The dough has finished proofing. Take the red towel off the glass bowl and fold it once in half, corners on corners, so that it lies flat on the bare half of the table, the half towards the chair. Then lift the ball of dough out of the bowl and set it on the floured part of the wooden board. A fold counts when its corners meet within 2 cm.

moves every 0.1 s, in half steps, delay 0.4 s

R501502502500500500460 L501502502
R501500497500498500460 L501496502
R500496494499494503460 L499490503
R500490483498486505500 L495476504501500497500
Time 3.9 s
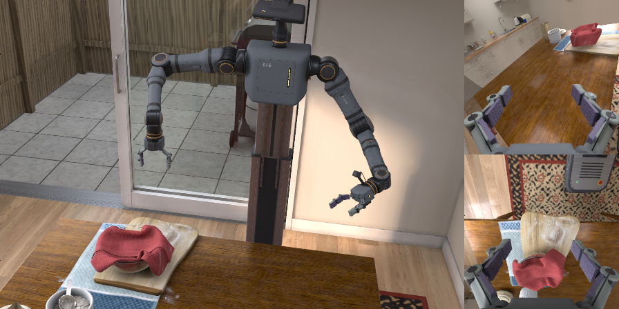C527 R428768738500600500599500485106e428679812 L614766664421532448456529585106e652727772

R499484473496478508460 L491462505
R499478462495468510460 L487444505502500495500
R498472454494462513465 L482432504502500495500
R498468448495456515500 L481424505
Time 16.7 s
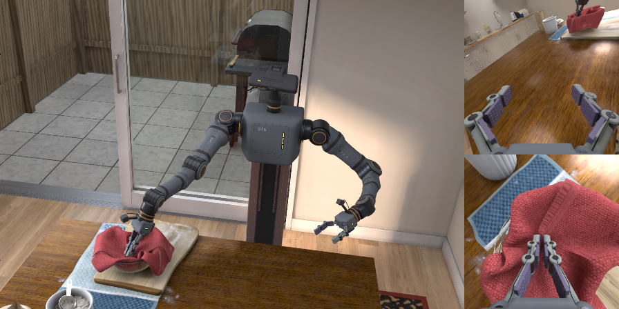C527 R414813650462587468443505582005e469770743 L603799666421533448456529585106e670784775

R498480505
hold
hold
hold
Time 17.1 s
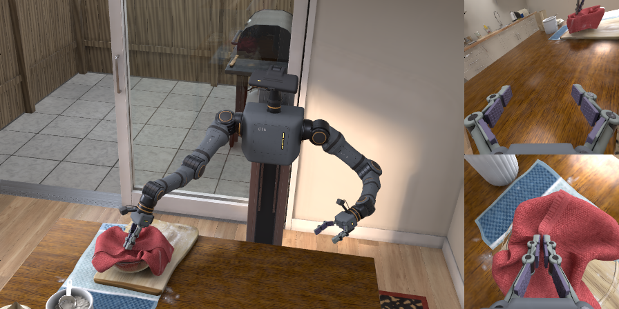C527 R413805651462587468443506582005e468770743 L603799666421532448456529585106e670784775

hold
R502492506500502500500
R502482512497504499500
R504464518497508497500
R505448526494510496500
R507430531493514494500
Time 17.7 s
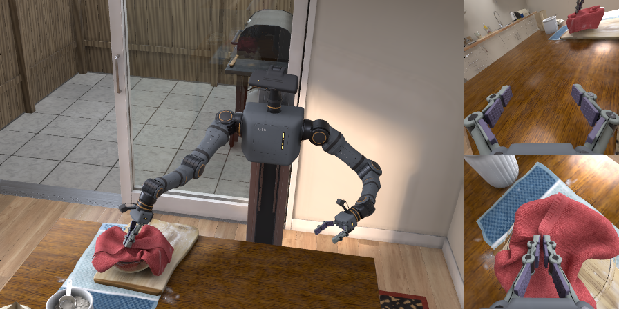C527 R413803651462587468443505582005e468769743 L603799666421532448456529585106e670784775

R507418538491516493500
R506410540490518491500
R508408540492518490500
R507408538492518490500
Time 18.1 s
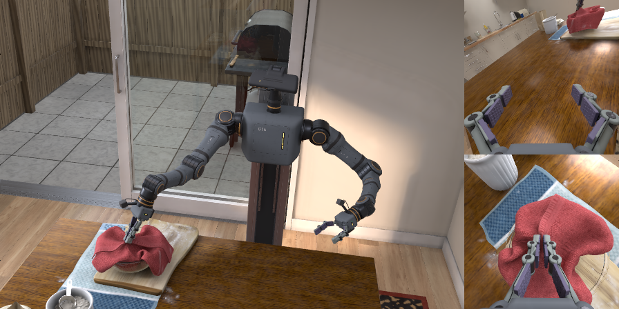C527 R414798653462586468446507584005e467771744 L603799666421533448456529585106e670784775

R506408534493518492500
R505406530493518492500
R505404526493518494500
R507404525493518494500
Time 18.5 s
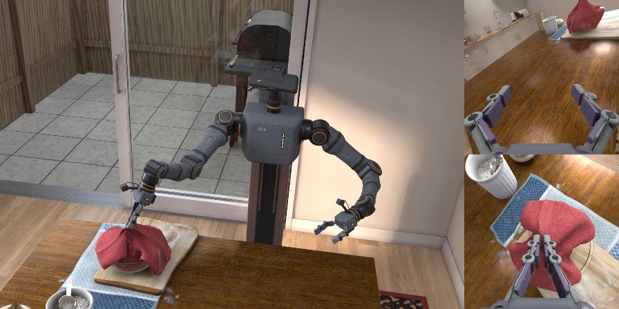C527 R415784659462586467454514588005e465771746 L603799666421532448456529585106e670784775

R508400523492516495500
R508398521492514495500
R507398519492514496500
R505400515492512496500
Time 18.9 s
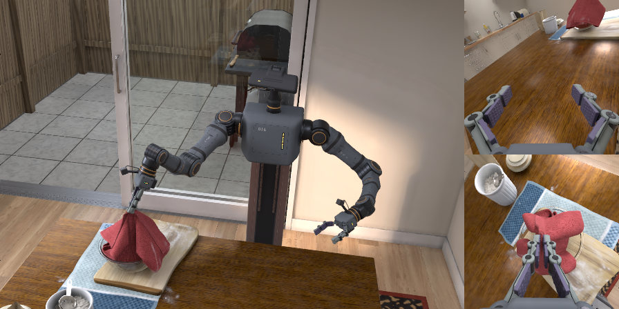C527 R416770663463587467464519591005e463767745 L603800666421533448456529585106e670784775

R507402512492510496500
R505402509493508498500
R505402509491506499500
R505402507489506500500
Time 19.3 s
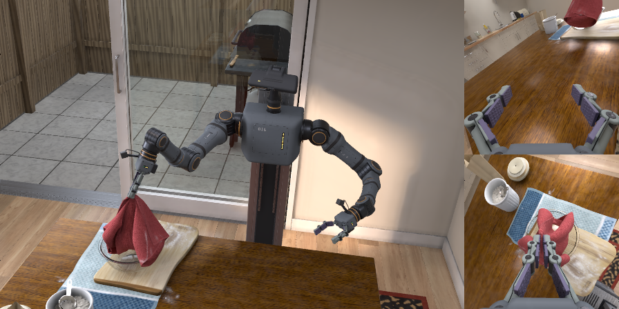C527 R416755666463587467472524593005e463759742 L603799666421533448456529585106e670783775

R505404507487506500500
R505404507487506498500
R505404507487504498500
R503410508487504498500
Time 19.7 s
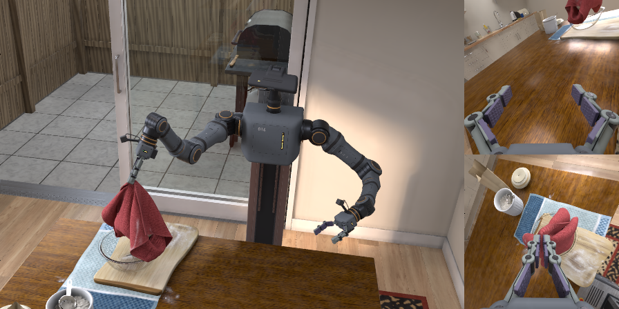C527 R417740667463586466477527593005e464748740 L603800666421533448456529585106e670784775

R503420509487502500500
R503438509487502500500
R505456507
R504472505
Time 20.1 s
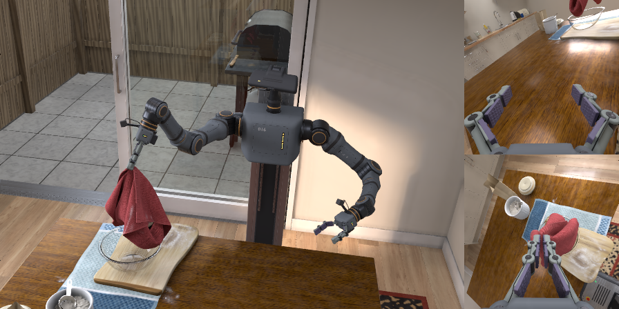C527 R417725667463584461481533592004e466736739 L603800666421533448456529585106e670784775

hold
hold
hold
R505496507498502501500
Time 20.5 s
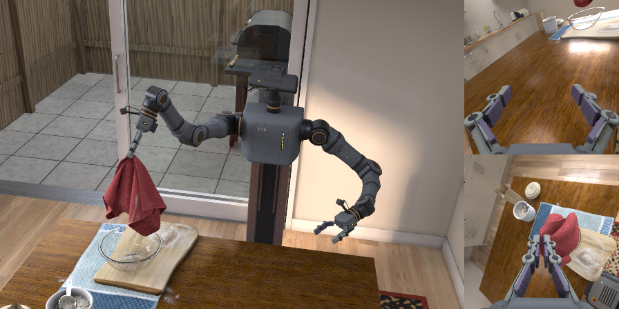C527 R417715667462582457482539590004e466729740 L603799666421533448456529585106e670784775

hold
hold
hold
hold
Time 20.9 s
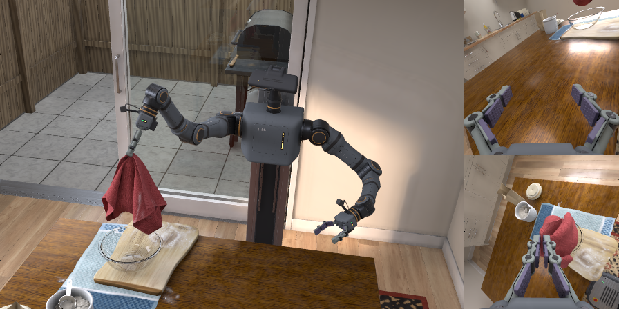C527 R417713667462582456482539590004e467727740 L603800666421533448456529585106e670784775

hold
R506494511
R508494510
hold
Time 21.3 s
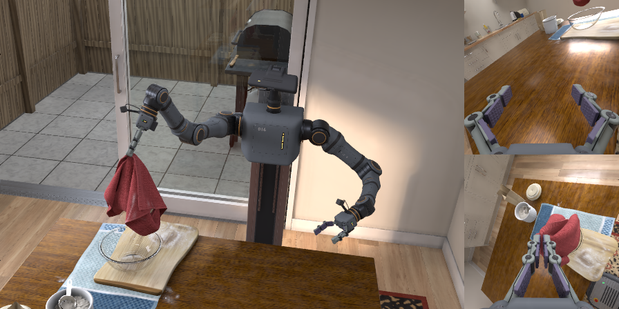C527 R417713667462582457482540590004e467727740 L603800666421533448456529585106e670784775

hold
hold
hold
hold
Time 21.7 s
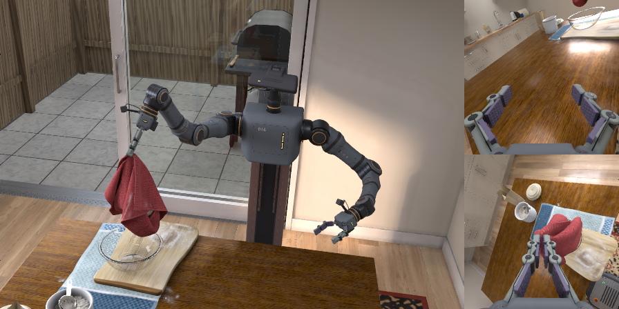C527 R417713667462582457482540590004e467728740 L603800666421533448456529585106e670784775

hold
hold
hold
hold
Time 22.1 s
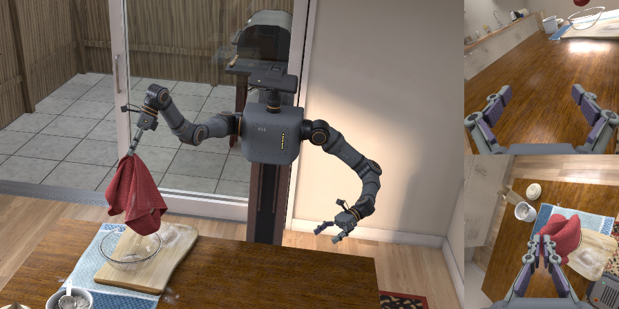C527 R417713667462582457482540590004e467728740 L603800666421533448456529585106e670784775

hold
hold
hold
hold
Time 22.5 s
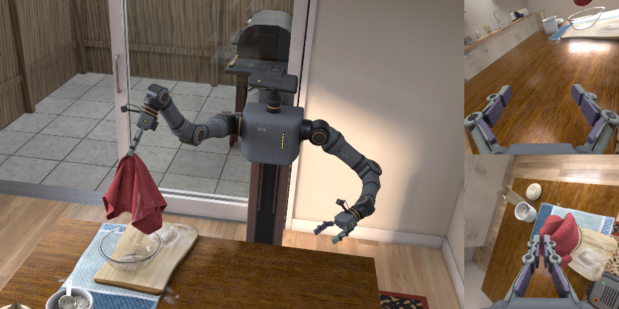C527 R417713667462582457482540590004e467728740 L603800666421533448456529585106e670784775

hold
R502504506
R502514506500500500500
R501530504502500499500
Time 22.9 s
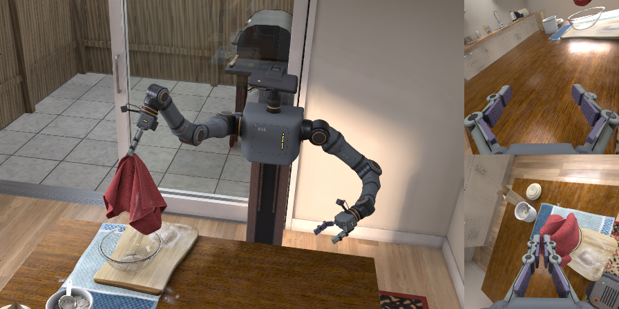C527 R417713667462582457482540590004e467728740 L603800666421533448456529585106e670784775

R500546500504500499500
R499562498506502498500
R499574498508502497500
R499582498508502499500
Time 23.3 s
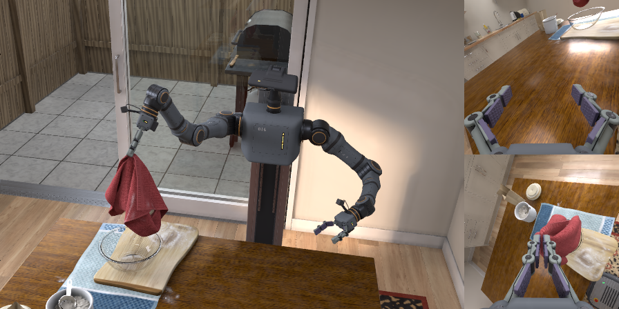C527 R417714667462582457482539590004e467729740 L603800666421533448456529585106e670784775

R499584498508500499500
R499584496506500498500
R499584496506500498500
R499582498
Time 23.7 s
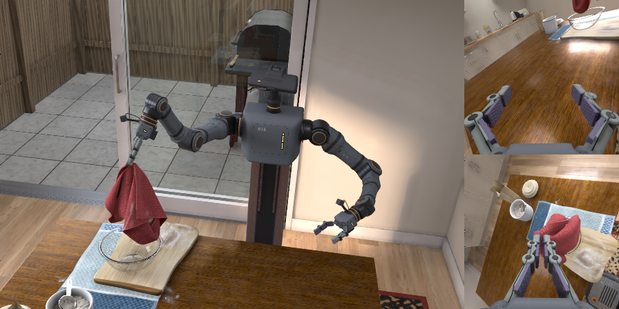C527 R416724666462583460483537591004e466736739 L603800666421533448456529585106e670784775

R499580498
R500576500502502499500
R500568500
R500558500
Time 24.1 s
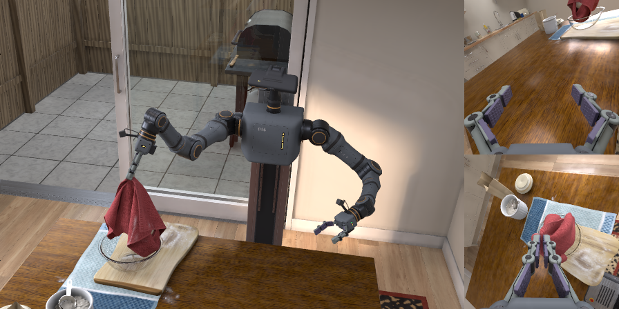C527 R416738665463585463483533593004e464746740 L603800666421533448456529585106e670784775

R503550501502500499500
R503544501
R503540503
R503536503
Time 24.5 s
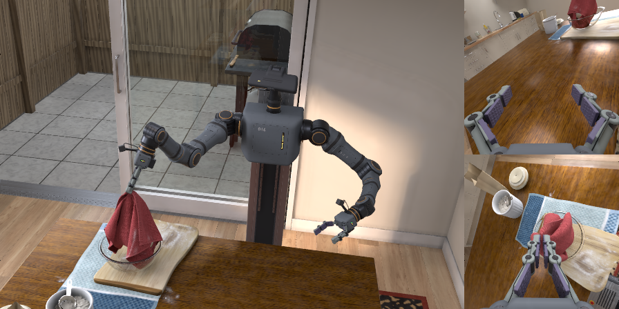C527 R415752663463586465484531594004e463755741 L603800666421533448456529585106e670783775

R503530503
R503522503
R503514503
hold
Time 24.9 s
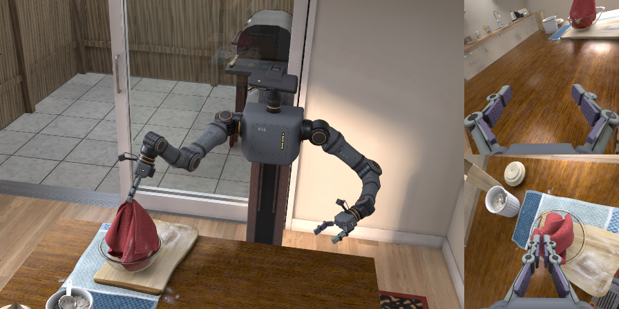C527 R415761663463587466484530594004e463760743 L603800666421533448456529585106e670783775

hold
hold
hold
hold
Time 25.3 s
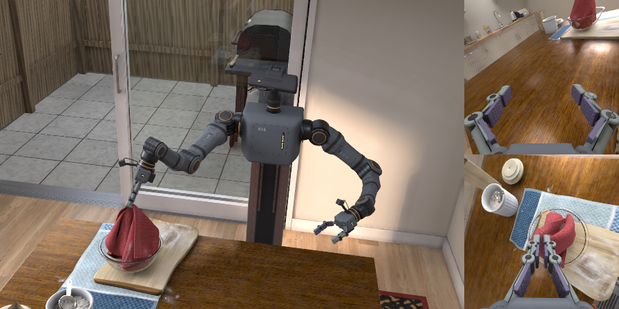C527 R415766662463587466484530594004e463763744 L603800666421533448456529585106e670784775

hold
R501496504
hold
hold
R503496503
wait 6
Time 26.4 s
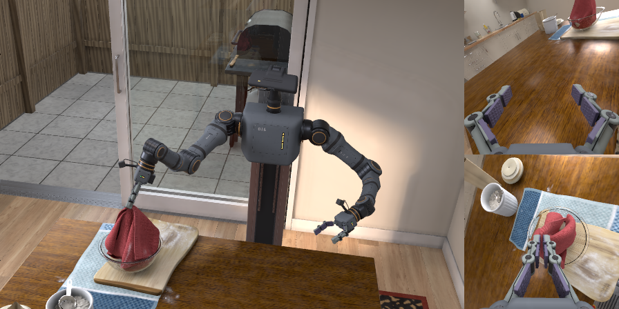C527 R415766662463587466484530594004e463764744 L603800666421533448456529585106e670784775

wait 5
R503498508 L496498506501502502500
R503504509500502500500 L488496507503506503500
R501514515499504498500 L474490511507510506500
R501522521497508497500 L462486514509512507500
R501528532497510497500 L449482517510516511500
R498534541494514496500 L437478519514518514500
R497538550493516494500 L431476521514520516500
R495538555493518492500 L428476520514520516500
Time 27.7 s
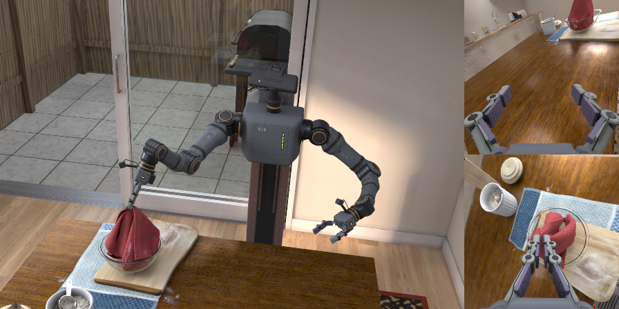C527 R415767663463587466485530594004e463765744 L601799667420532450458527586106e669786774

R494538560493520492500 L428476520513520519500
R492542560494520489500 L428476520511520519500
R492542560492522490500 L429476522510520522500
R494542560492522490500 L429478522510520522500
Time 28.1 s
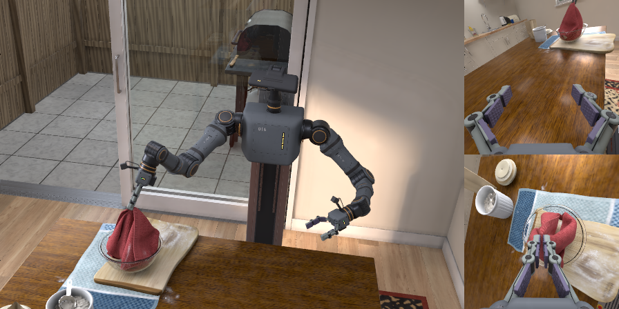C527 R415772668462586466492534594004e460772750 L592796669413529460464518592106e661793770

R494542560493522492500 L435480520508518521500
R495542557493520492500 L442482517507514519500
R496538553493518492500 L458486513505510515500
R496534546495516491500 L472490510504508511500
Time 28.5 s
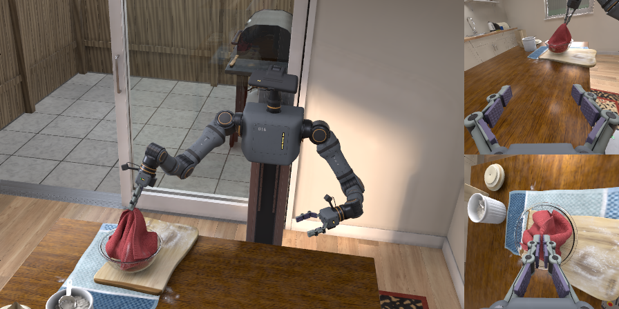C527 R413779677463586466504538592004e454779760 L580792672407522472473508596106e650801765

R497526537495512493500 L486494507
R500518528496510495500 L493498505
hold
R502504510
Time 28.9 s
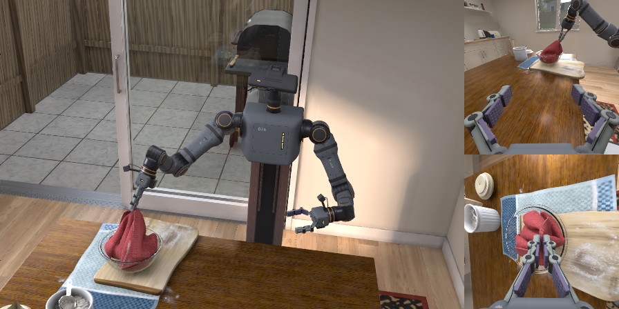C527 R412786686462586466516542589004e448783772 L570789674403513481481501598106e640806762

hold
hold
hold
hold
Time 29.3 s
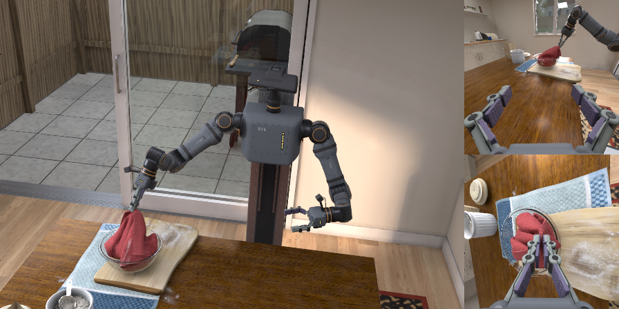C527 R412789690463587466523544587004e444783779 L567788675402510484484500599106e637807761

hold
hold
L504502501
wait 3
L501500504
hold
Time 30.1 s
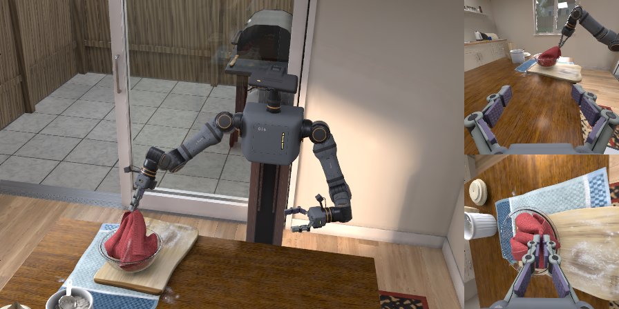C527 R411789691463587466523544587004e444783779 L567788675402510484483500599106e637807761

R501500504500500500540
R501500504500500500540
R501500504500500500540
R501500504500500500540
R501500504500500500537
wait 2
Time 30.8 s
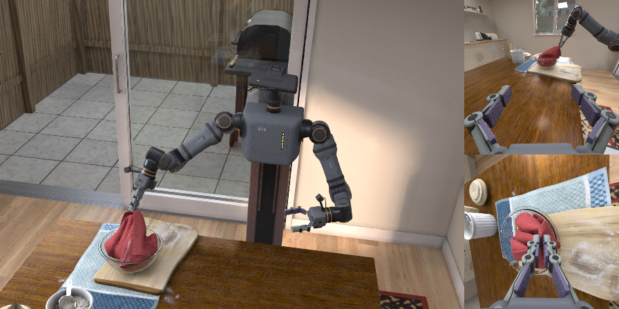C527 R411789691463587466523544587008e444783779 L568788675402510484483500599106e637807761

hold
R503498501
R503494501
R504486499499498503500
